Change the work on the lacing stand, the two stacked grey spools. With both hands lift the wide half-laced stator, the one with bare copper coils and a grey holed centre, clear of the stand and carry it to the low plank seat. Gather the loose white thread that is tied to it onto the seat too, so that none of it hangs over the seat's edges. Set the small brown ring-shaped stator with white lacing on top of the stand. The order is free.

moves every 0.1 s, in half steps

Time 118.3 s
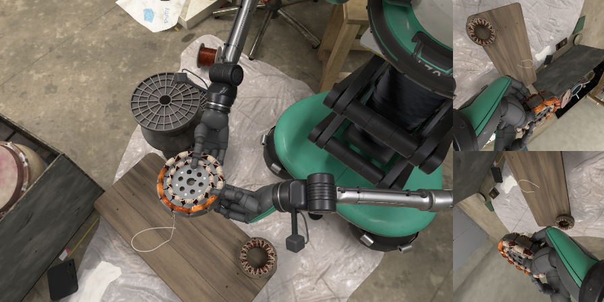C563 R475666325476485404490599487012t515538622i521567624m505564624r487562622l472567609e522612440 L487666307405500531508403523019t514475624i519433625m504448624r487438621l473444609e619646298

R511390534491498506500 L514392538495494512500e513502526
R510394532489496507500 L511398536494494510500e505502511
R509404529489496507500 L510406531494496510500e498500500
R510416522491498506500 L509418527496496509500e495500497
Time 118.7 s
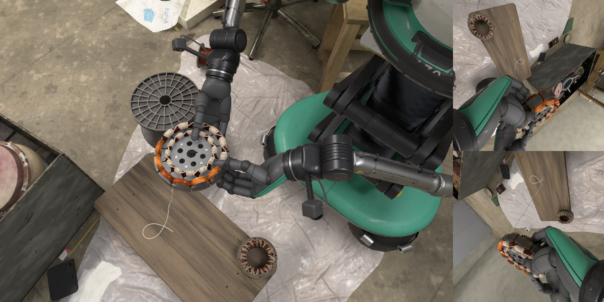C563 R477647332479481404487598484012t515538622i521567624m505564624r487562622l472567609e518591448 L489647314404497528510404526019t514475624i519434625m504448624r487438621l473444609e619646301

R511428518491498504500 L510432522496496509500e493500489
R510442514493498504500e480428503 L507444519e492500484
R506456509e499458502 L505458511498498507500e492498484
R505468505494500501500e507480504 L502470510e495500489
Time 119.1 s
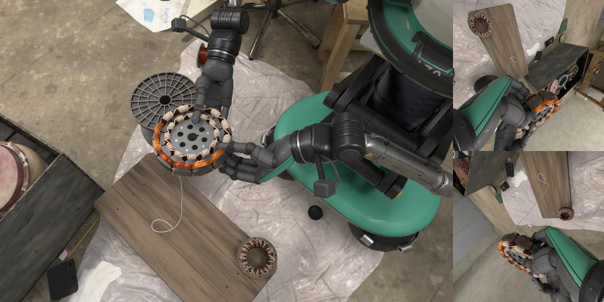C563 R478637335480479404485597482012t515538622i521567624m505564624r487562622l473568609e516576450 L491637317404495527512405528019t514475624i519434625m504448624r487438621l473444609e617646298

Re502490501 Le499500496
L501492504499498504500
R502492500496500501500
hold
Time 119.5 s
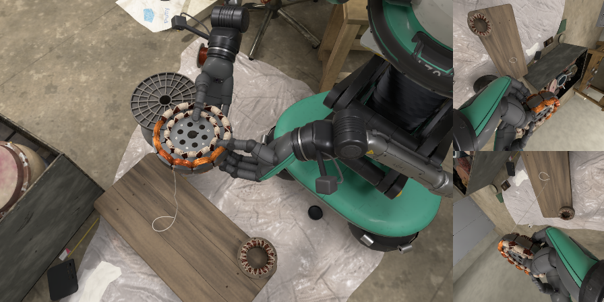C563 R478637335481478404484597481012t515538622i521567624m505564624r487562622l473567609e517575450 L491636317404495527513405528019t514475624i519434625m504448624r487438621l473444609e617646297

hold
hold
hold
hold
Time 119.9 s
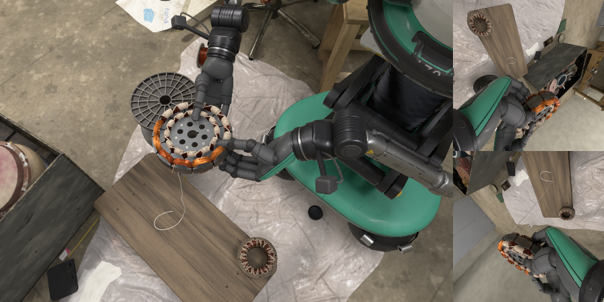C563 R478637335481478404484597481012t515538622i521567624m505564624r487562622l473567609e517575450 L491636318404495527513405529019t514475624i520434625m504448624r487438621l473444609e617646297

Lt503464485r499502499
hold
hold
hold
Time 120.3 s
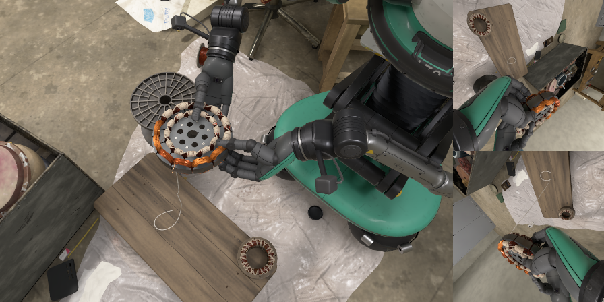C563 R478637335481478404484597481012t515538622i521567624m505564624r487562622l473567609e516575450 L491636318404495527513405529019t514475624i519434625m504448624r486438620l473444609e617646297

hold
hold
hold
hold
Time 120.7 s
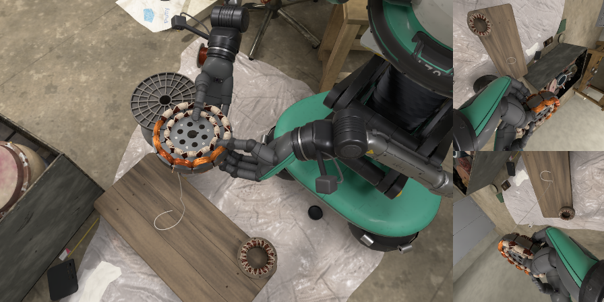C563 R478637335481478404484597481012t515538622i521567624m505564624r487562622l473567609e516575450 L491636318404495527513405529019t514475624i519434625m504448624r486438620l473444609e617646297

hold
hold
hold
hold
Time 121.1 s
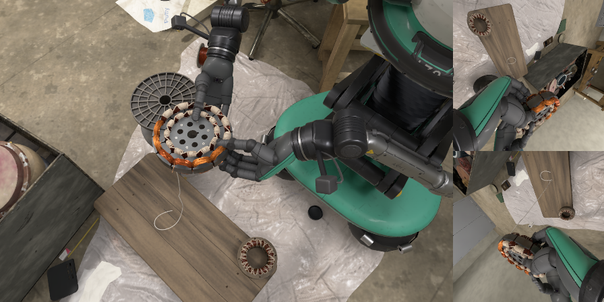C563 R478637335481478404484597481012t515538622i521567624m505564624r487562622l473567609e516575450 L491636318404495527513405529019t514475624i519434625m504448624r486438620l473444609e617646297

hold
hold
R499504494498500499500 L495506497500498502500e503502512
R496516491500500498500 L490520492502498501500e503502512
R490530486501502496500 L486534487504500499500
